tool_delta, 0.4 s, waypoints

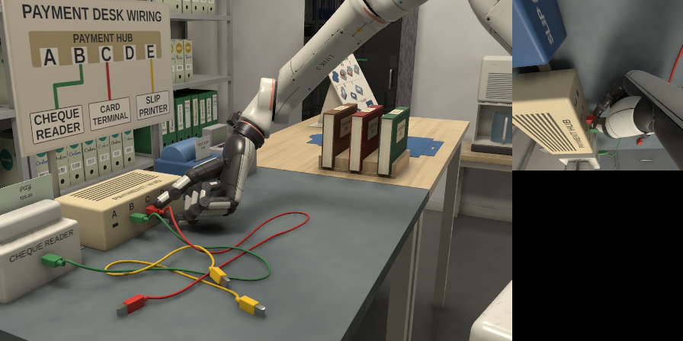R -173 307 878, -91 16 -39, 23 96 -15, 0, tips 18 67 175, 23 93 178, 9 64 89, -14 61 79, -31 60 72. Base. Camera 1223, 0 27 96, 100 0 0

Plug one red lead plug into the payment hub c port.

R502497504501500499501t508529487i504466488m500500500r500500500l501500500 B500500500
